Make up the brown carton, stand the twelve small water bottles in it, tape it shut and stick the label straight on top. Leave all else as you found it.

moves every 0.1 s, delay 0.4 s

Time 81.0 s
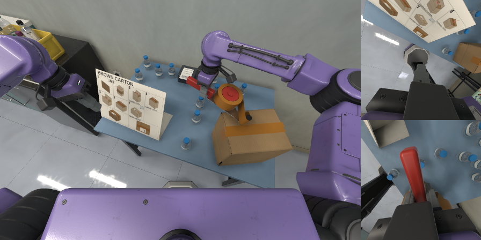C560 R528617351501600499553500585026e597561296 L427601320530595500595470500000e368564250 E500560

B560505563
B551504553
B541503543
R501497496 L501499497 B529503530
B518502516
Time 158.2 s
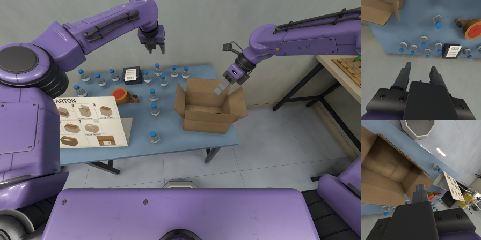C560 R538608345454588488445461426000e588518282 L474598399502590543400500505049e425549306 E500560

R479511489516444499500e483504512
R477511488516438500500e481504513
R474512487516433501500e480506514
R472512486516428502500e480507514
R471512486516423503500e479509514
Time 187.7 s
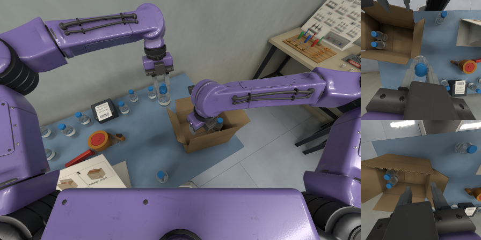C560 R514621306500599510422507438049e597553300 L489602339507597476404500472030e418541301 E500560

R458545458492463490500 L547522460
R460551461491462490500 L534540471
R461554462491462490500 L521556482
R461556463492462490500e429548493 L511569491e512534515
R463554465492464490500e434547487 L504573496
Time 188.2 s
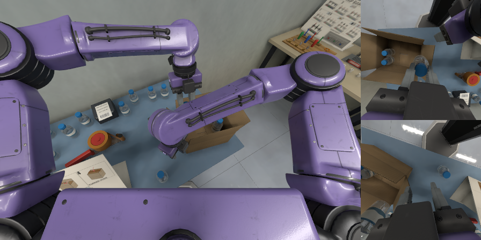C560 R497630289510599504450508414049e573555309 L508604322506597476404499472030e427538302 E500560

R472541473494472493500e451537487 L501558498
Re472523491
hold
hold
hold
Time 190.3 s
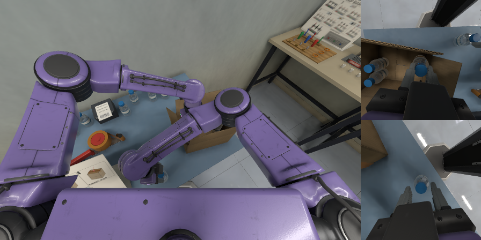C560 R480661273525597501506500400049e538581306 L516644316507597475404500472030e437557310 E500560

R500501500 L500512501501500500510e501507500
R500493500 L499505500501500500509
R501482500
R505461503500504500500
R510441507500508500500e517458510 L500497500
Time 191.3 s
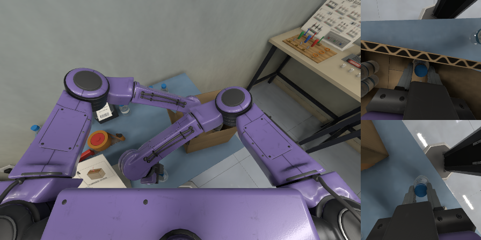C560 R480656274525597501503500400030e539577307 L515663316507597476404500472039e441568311 E500560

R540420525500528499500 L490425519501502500510
R542427528500528499500 L482437537502502500500
R547436531500528500500 L474449554503503501500
R553450537500529500500 L468461568504503501500e487494497
R560464541500529500500 L464470577506504501500
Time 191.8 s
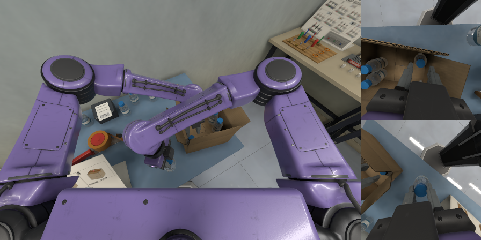C560 R492628281523597494474500403030e557557310 L515644317507597477404500472039e437557310 E500560

R567478546499529499500e572497472 L463479581509506501500
R571488549499529499500 L462486583512507501500
R574494551499529499500 L461493583514508501500
R576497552500528500500 L461499584515509501500
R576499553500528500500 L461508582516510501500
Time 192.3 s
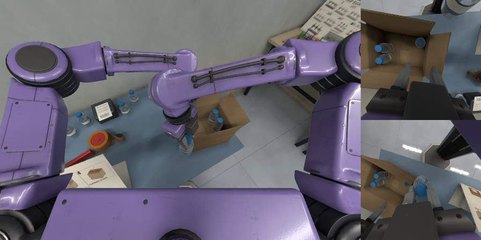C560 R509605293520597486442500419030e582541303 L507625335506598481403501475049e432550308 E500560

R576500552500528499500 L463518580518511501500
R572506550500528499500e535518475 L465531575520512502500e504531506
R564516544500526499500 L468542571523513502500
R549536533500519499500 L470553567525514502500
R533556522 L472561565526515501500
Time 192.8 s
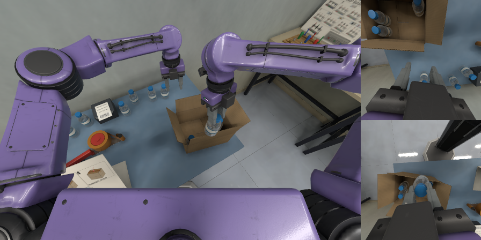C560 R538602314512597479415499447030e608545289 L491622368504600498401504487049e433555309 E500560

R518574512 L473565563527515501500
R508580505 L475564559526515501500
R503564501e502530506 L481548543520511501500
R501540500501500500500 L489530526513507501500
R501518499
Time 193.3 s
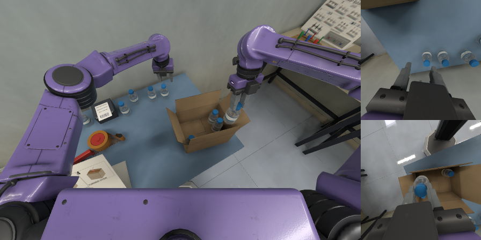C560 R557610327507597476404500471030e615552285 L481636392504598521400504503049e434566311 E500560

hold
hold
hold
R500519500 L500511501
R500537500 L500522501
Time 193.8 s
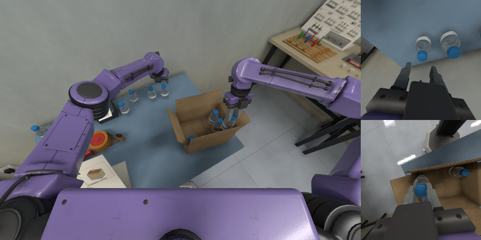C560 R559631328507597476404500472030e616561286 L474653407507591541401500516049e437578310 E500560

R500555500 L501532500
R500561500e495527508 L501535499
R500563500e494530508 L501527499e512518496
R500560499 L500517499501500500469e507514498
R500550499
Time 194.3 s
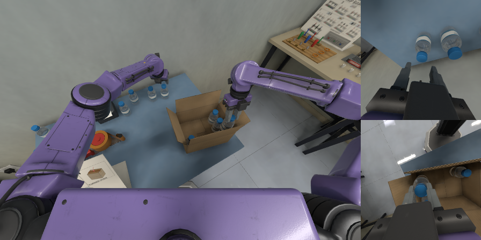C560 R559635328507597476404500472030e616563287 L475655407507590543401500517049e438580311 E500560

R500537499
R500523499 L499501500500500500500
R500512500500500500510
L499496500
L499490500
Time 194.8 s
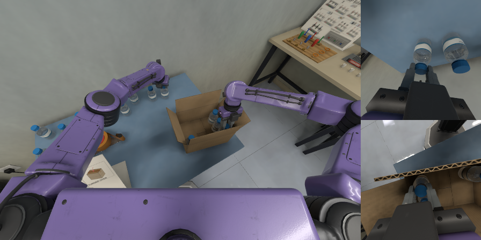C560 R559657328507597476404500472030e614573290 L475664407508590543401500517030e442586309 E500560

L500480499
R501499500 L501470499
R500484500 L503460496500499500500
R500464500e507487494 L503453494500498500500
R500440501 L505447490500496500500
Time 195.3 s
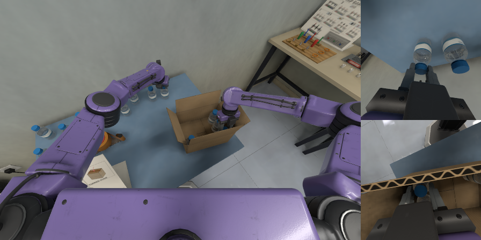C560 R559663328507597476404500472040e613575291 L475664407508590543401500517030e442586310 E500560

R500425499500501500500 L506443486500495500500
R500422498499504499500 L507441483500494500500e480459498
R500428498498509499460 L507441482500494500500e482462497
R500443498496517497500 L508441482500494500500
R499459498494526495500 L509441483500494500500
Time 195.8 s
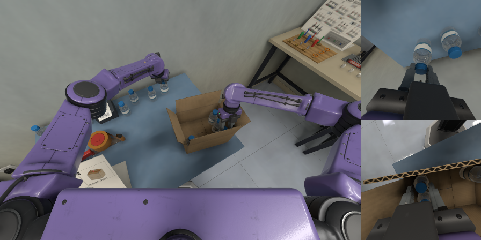C560 R559655328507597476404500472040e614572289 L475650406507590543401500515030e434576310 E500560

R499471497492532493500 L509441482500493500500
R499477497491536493500 L509442482499493500500
R499479498491537493500e494484502 L509443481499493500500
R499480498492538493500e496487500 L509443481500493500500
R498481498492538493500e497488499 L510445480500493500500
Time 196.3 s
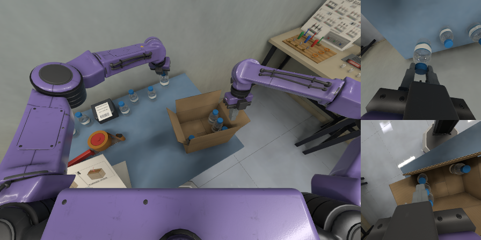C560 R559631328505596473401502485000e616561287 L478629400503590544400500508030e428561310 E500560

R498481498492538492500e498488498 L511448478500493500500
R498481498492538493500 L512453475500493500500
R498481499492537493500 L514459471500494500500e500474489
R498482499492537493500 L517467466500494500500e500476489
R499483500492537493500 L520474461500494500500
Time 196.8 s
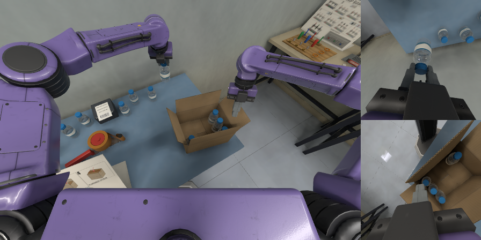C560 R559623327499593462406511531000e614555287 L481608393500590544400500499030e427548306 E500560

R500484501492538493500 L522482456500493500500
R501485502492538493500 L524489453500493500500
R502486503492538493500 L525496450500493500500
R503487504492537493500 L525502449499493500500e509480489
R504487506492537493500 L525508449499493500500e511483490
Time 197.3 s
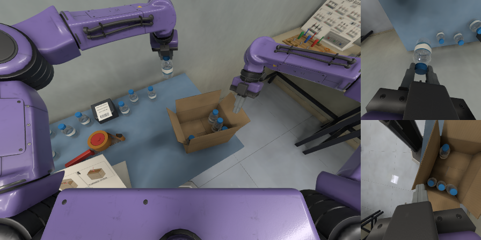C560 R558616327486589456435525572000e615549285 L487593381496590544400500490030e427536301 E500560

R507488508491537493500 L525514449499493500500e514486492
R511488511491538493500 L525520451500494500500
R515488515492538493500 L524525453500494500500
R520491518492538493500 L521530458500494500500
R523494521492538493500 L518535463
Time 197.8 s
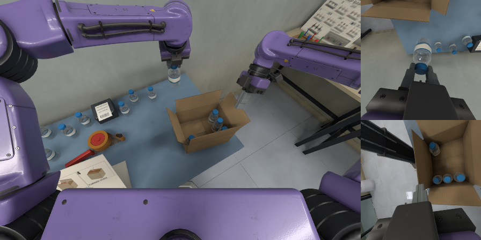C560 R558611328474586457474537589000e616546282 L495592365492590543402500482030e429530298 E500560

R526498522492537493500e505500493 L513542473499496500500e519505505
R526501524492537493500e505501494 L508548482e516512510
R526504524492537492500e504502495 L505553490e515518513
R527508524492538492500 L502556495e514521515
R528514525492538492500 L501558497e515523515
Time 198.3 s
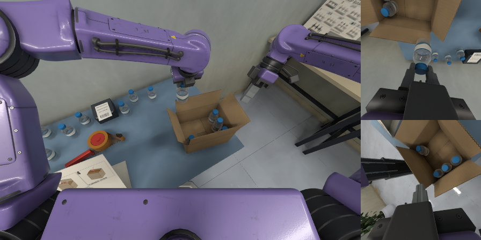C560 R565607335461585464526547584000e618544278 L504603348489590543403500474030e437526296 E500560

R530520525492538493500 L500556498e514524514
R530527525493537493500 L500542498e511519510
R528530523493536493500 Le507512506
R521524517495527494500 L500510499
hold
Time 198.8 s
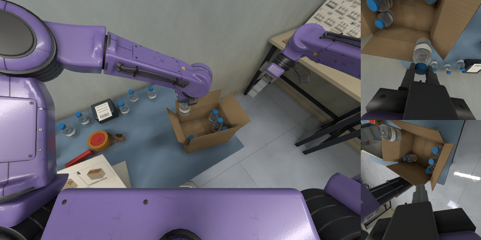C560 R575610343455586476565550557000e619545277 L506623344488590542404500472030e443533301 E500560

hold
hold
hold
hold
L500518500
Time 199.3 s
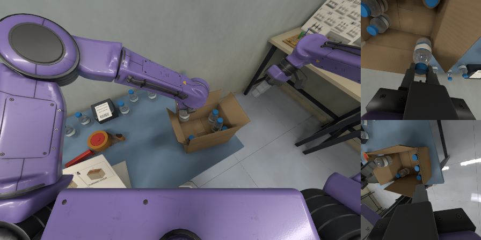C560 R583618350454588486584548525000e619546278 L506631344488590542404500473030e444536302 E500560

L500537500e511520509
L500555500e516530512
L500562500501500500500e518536513
L500562500e518538512
L500559499e517537510
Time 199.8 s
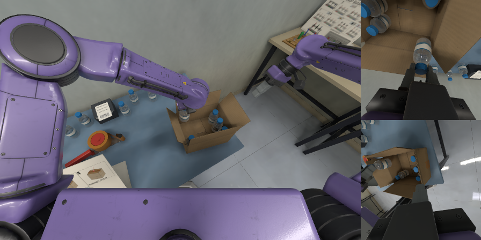C560 R583618351454588487585548524000e619546278 L506633344488590542404500473030e445536302 E500560

L499549499
L499537499500500500500
L500522499
L500511500500500500510
hold
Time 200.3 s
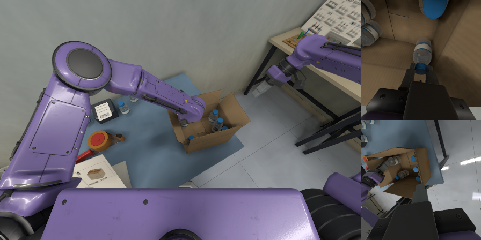C560 R583618351454588487585548524000e619546278 L506655344488590542404500472030e451548307 E500560

hold
hold
hold
hold
L499498500
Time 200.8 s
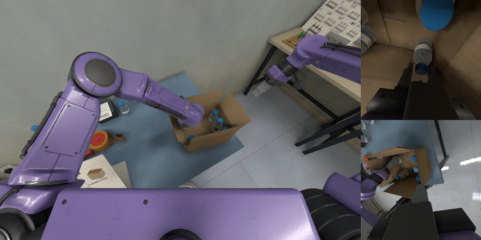C560 R583618351454588487585548524000e619546278 L506662344488590542404500473040e453554308 E500560

L499482500
L499462500e489475495
L499440500e482461491
L499426500e477456488
L494422505e472457486
L486424514500500500509e467462486
L473434529e461473489
L461445542e456483492
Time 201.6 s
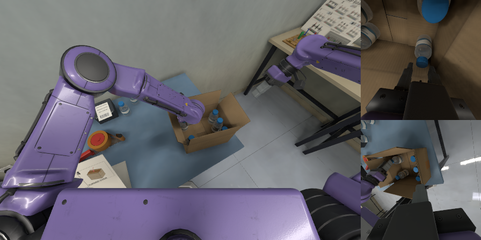C560 R583618351454588487584548524000e619546278 L506652344488590542404500473040e450546306 E500560

L451458553e455494495
L445469560e457504498
L442479563e461512501
L441489564e466518503
L442500563e472524506
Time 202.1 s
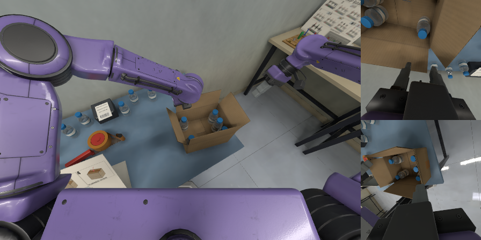C560 R583618351454588487584548524000e619546278 L499627352488590542404500473049e435536302 E500560

L443513561e479529508
L447527557e486535511
L451540552e493538512
L457553547e499545514
L461562543e505550514
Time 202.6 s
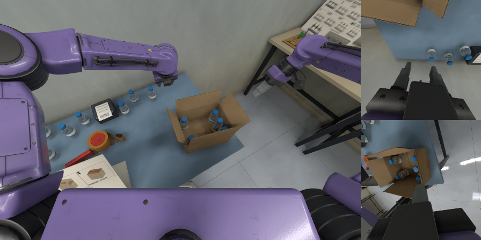C560 R583618351454588487585548524000e619546278 L480620373488590542404500473049e424540303 E500560

L463569540e509556513
L466569537e515558512
L474553527e513545508
L485533516e509528504
hold
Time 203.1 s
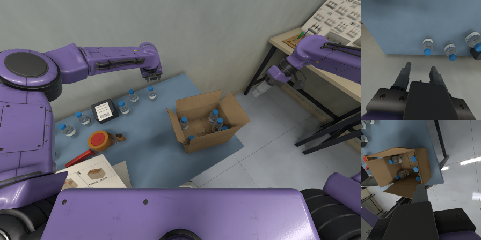C560 R583619351454588487585548524000e619546278 L463634392488590542404500473049e422554307 E500560

hold
hold
hold
L500512500
L501523500
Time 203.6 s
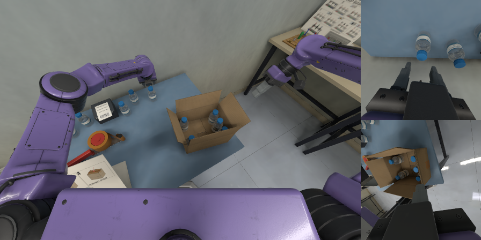C560 R583619350454588487585548524000e619546278 L453653402488590542404500473049e425569309 E500560

L501533500499500501500
L501535500
L501527500
L500516500500500500469
hold
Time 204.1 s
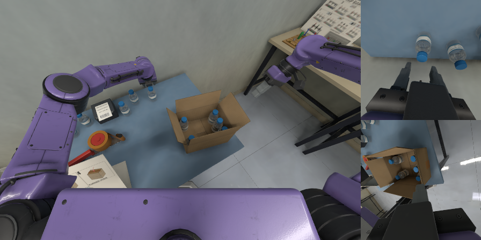C560 R583619351454588487585548524000e619546278 L454655402488590542404500473049e426571310 E500560

hold
hold
hold
hold
L500500499
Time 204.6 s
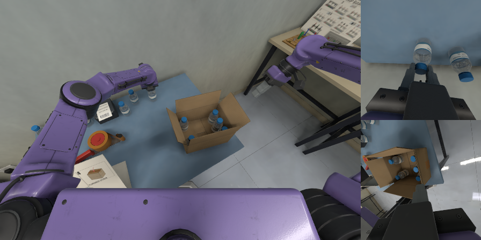C560 R583619351454588487585548524000e619546278 L454664402488590542404500473030e430577310 E500560

L500493499
L501481499
Re500500499 L503459497e486473499
L508438494e482459497
L515423488e480450494
L521415482e483446492
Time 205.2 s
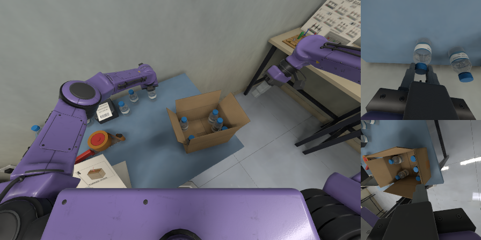C560 R583619351454588487585548524000e619546278 L454664402488590542404500473030e429576310 E500560

L525412479
L527411477
L528411477
L528411476e500452485
L530414474e503456484
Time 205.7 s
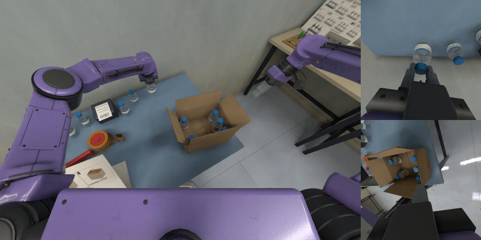C560 R583618351454588487585548524000e619546278 L458641399488590542404500473030e423559308 E500560

L533419472e506460484
L538431467
L545444462
L554461455
L561476449
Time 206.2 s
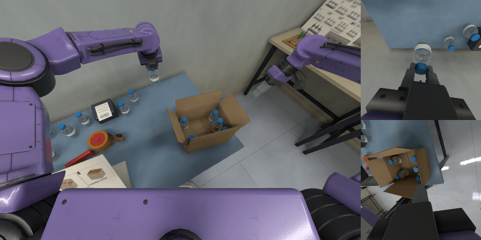C560 R583618351454588487585548524000e619546278 L468609390488590542404500473030e423542303 E500560

L566490445e531478490
L567501443e535483492
L568512442e540488494
L568522442e545491495
L564533446e546497497
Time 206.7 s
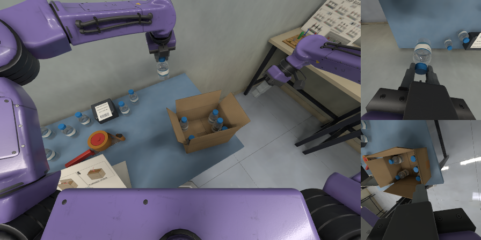C560 R583619351454588487585548524000e619546278 L486592376488590542404500473030e430530298 E500560

L557543452e546504499
L542557464e539514504
L527570476500500500500e532522509
L513581488e526531514
L505584495e522535516
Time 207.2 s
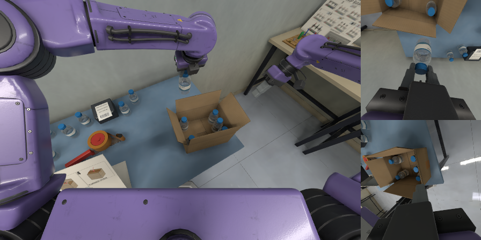C560 R583619351454588487585548524000e619546278 L510598355487590542404499472030e446527296 E500560

L501565498
L500540498
L499517499
hold
hold
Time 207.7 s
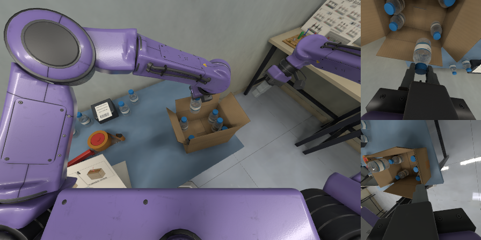C560 R583618351454588487585548524000e619546278 L519621348487590542404499472030e455534299 E500560

L499500500
hold
hold
L500518500
L500536500
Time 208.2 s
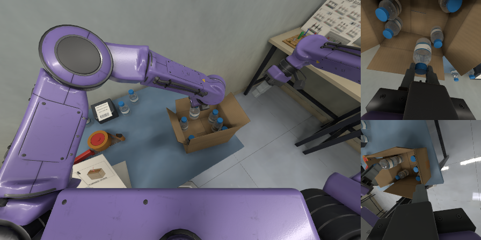C560 R583618351454588487585548524000e619546278 L519631347488590542404500472030e457539302 E500560

L499554500e514530509
L499561500e514536510
L499562500e508544512
L500559499e506546511
L500549498e503541509
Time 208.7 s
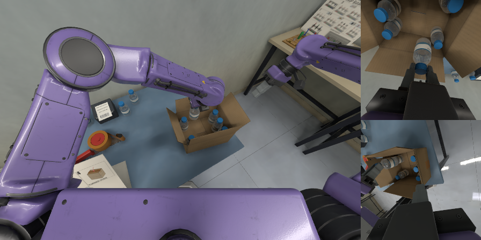C560 R583618351454588487585548524000e619546278 L519635348487590542404499472030e459541302 E500560

L500537499e500534507
L500522499
L500512499500500499510
hold
hold
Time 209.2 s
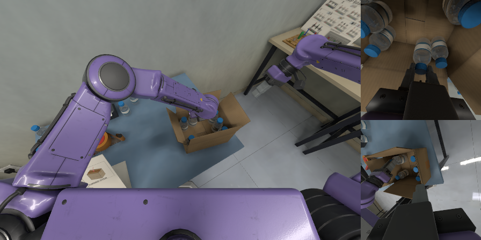C560 R583618351454588487585548524000e619546278 L519656348487590542404499472030e462555306 E500560

hold
hold
hold
L499497500
L499482500
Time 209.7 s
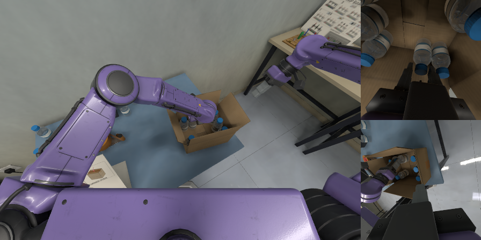C560 R583619351454588487585548524000e619546278 L519662348488590542404500472040e462561307 E500560

L500462500
L500441500e486462496
L498427500e481456494
L492424503500499500500e474456493
L481427508499498500509e468459493
L464439517498496499500e458467495
L448450526496493499500e449475496
